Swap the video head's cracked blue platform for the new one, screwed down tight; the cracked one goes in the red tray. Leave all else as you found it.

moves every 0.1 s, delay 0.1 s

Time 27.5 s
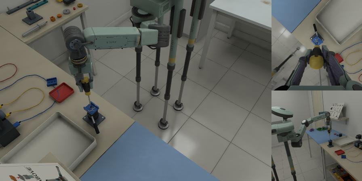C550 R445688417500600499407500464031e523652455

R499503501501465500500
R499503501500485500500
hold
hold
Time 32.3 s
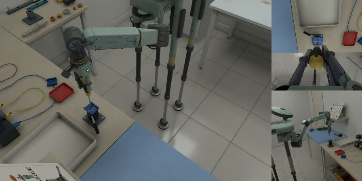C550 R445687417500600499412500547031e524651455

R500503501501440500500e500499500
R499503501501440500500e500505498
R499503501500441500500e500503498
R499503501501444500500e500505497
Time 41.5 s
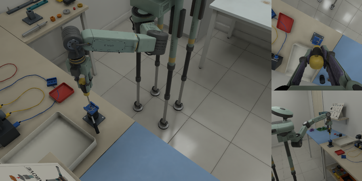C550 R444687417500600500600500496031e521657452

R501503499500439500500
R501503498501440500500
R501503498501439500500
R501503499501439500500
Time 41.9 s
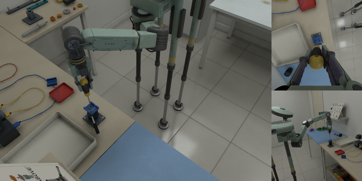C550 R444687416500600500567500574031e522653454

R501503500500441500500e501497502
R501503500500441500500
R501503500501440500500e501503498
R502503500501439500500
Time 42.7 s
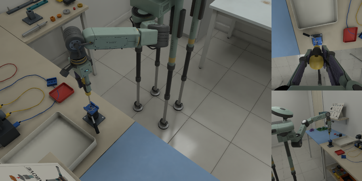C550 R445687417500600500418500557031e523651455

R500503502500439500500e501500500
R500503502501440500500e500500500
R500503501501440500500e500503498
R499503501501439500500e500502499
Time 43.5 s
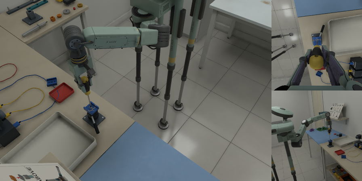C550 R445687418500600500429499429031e523651455

hold
R500498500
R500494499501503500500
R500493499500523500500
R500496499500545500500
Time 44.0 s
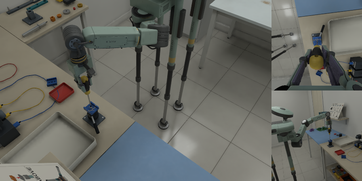C550 R445685417500600500416500446031e523652455

R500500499500556500500
R501501498500559500500
R501500499499559500500
R500500499500558500500
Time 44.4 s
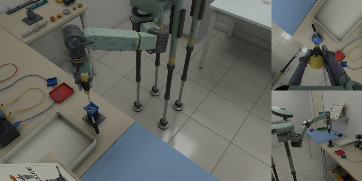C550 R445685417500600500402500518031e522657452

R499500499500558500500
R499501498500559500500e498505498
R499500499500559500500
R499500499500559500500
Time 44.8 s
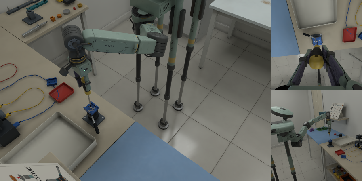C550 R445685416500600500449500586031e520660451

R498500499500559500500e499497501
R498500500500559500500
R499499501500560500500
R499501500500558500500e500499501
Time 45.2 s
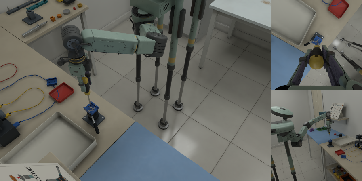C550 R444685416500600500532500595031e520661450

R498501500500558500500
R499499501500558500500e499500500
R499500502500559500500e501497501
R499500501500560500500
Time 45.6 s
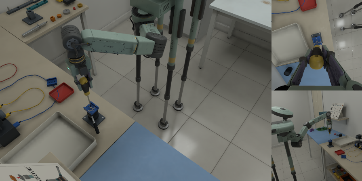C550 R444686417500600500596500528031e520660451

R500499502500559500500e500503499
R500500502500559500500e502498502
R500500501500559500500
R501500501500554500500
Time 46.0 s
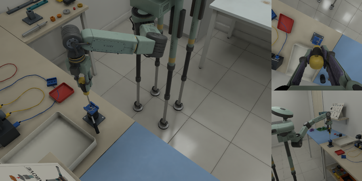C550 R444686417500600500589500455031e520660451

R501505501500535500500
R500508501500511500500
R500505500500478500500
R499503499500454500500e503490504
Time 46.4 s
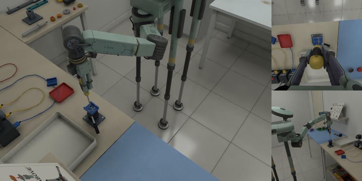C550 R444687417500600499585500447031e520662450

R499503498501443500500
R500503498501440500500
R500503498501440500500
R501503498500440500500
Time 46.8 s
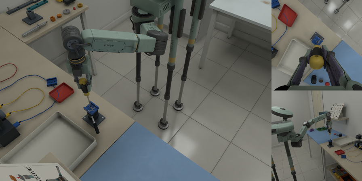C550 R444687417500600500598500518031e521657452

R501503499500440500500e503494504
R501503499500438500500
R501503499501439500500
R501503499501440500500
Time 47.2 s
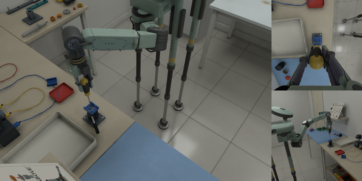C550 R444687416500600499551500586031e522653454

R502503499501439500500e502495503
R502503500501441500500
R502503500501441500500e502503499
R501503501500439500500e502503499
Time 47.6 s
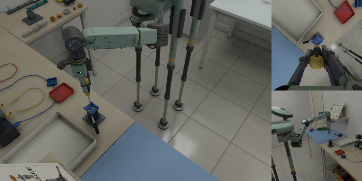C550 R445687416500600500458500591031e523651455

R501503501501440500500e501502499
R501503501501440500500e502501499
R501503501501440500500e502502499
R500503501501440500500e501502499
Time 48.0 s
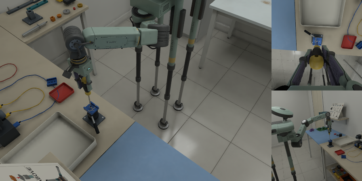C550 R445687417500600500408500538031e523651455

R500503502501440500500
R500503502500441500500e501499500
R499503501500440500500e500506497
R499503500501444500500
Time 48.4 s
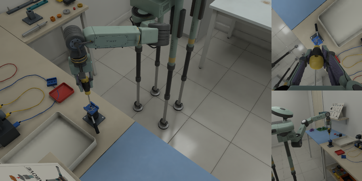C550 R445687418500600499411499454031e523651455

R499503500501464500500
hold
hold
R500503500501499500500
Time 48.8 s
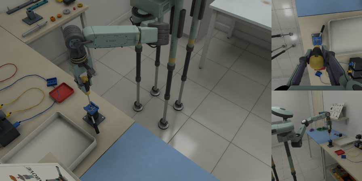C550 R445687418500600500429499429031e523650456

R500502500
R500498500
R500494500501503500500
R500493500500523500500
R500496499500545500500
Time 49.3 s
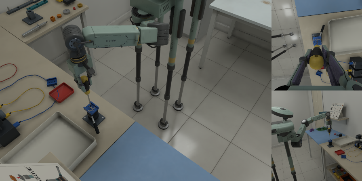C550 R445685418500600500416500446031e523650456

R501500498500557500500
R501501498500559500500
R501500499500559500500
R500500499500559500500
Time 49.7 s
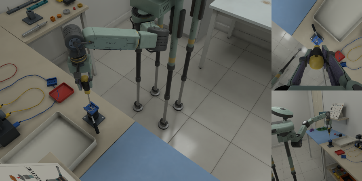C550 R445685417500600500402500518031e522656453

R499501498500559500500
R499500498499559500500
R499500499500558500500e498504498
R499500500500560500500e499501499
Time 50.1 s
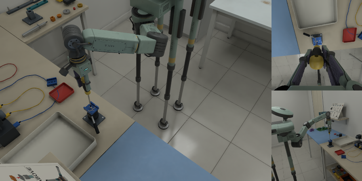C550 R445685416500600500448500586031e520660451

R499500500500560500500
R498500500500559500500e499499501
R498500500500559500500
R499500500500559500500
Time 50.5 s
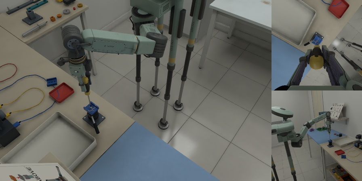C550 R444685416500600500541500591031e520660451

R499500500500560500500e500499500
R499501500500559500500e501495502
R499499502500560500500
R499500502500559500500e501499501
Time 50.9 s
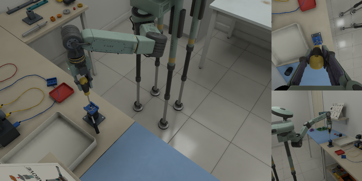C550 R444685417500600500593500538031e520660450

R499500501500559500500
R500500501500558500500e500503499
R500500502500558500500e501499500
R500501501500554500500e502496502
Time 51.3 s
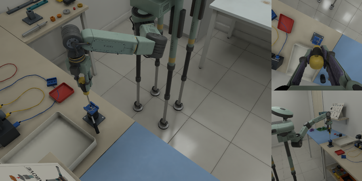C550 R444686417500600500589500455031e520660450

R501503501500535500500
R501507501500509500500
R500506500500479500500
R500503499500455500500
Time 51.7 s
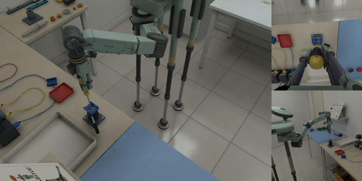C550 R444687417500600499580500440031e521660451

R500503498501443500500
R500503498501439500500
R500503498501439500500e501493503
R500503498501440500500
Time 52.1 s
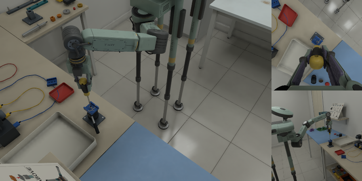C550 R444687417500600499598500518031e521656453

R501503499501440500500
R501503499500439500500
R501503499500439500500
R501503499501439500500e501497502
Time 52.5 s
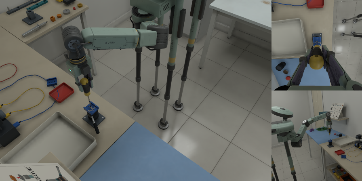C550 R444687416500600499551501586031e522651455

R502503499501439500500
R502503500501440500500e501504498
R501503500500439500500
R501503500500439500500e501503498
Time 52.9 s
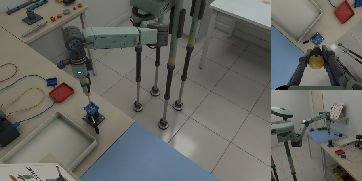C550 R445687416500600500468500595031e523651456

R501503501501440500500e502502499
R501503501501441500500e501504498
R501503501501440500500e501502499
R500503501501440500500e501499501
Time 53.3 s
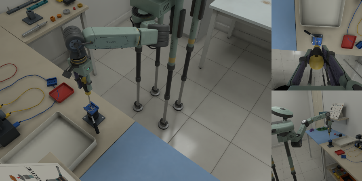C550 R445687417500600500407500538031e523652455

R500503501500440500500e501500500
R499503502500441499500e500503498
R499503501501439500500
R499503501501444500500e500502499
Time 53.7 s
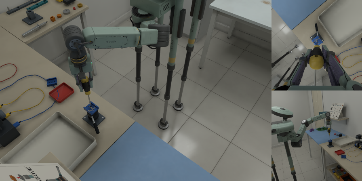C550 R445687417500600500411500455031e523651456

R500503500500463500500
R499503500
hold
hold
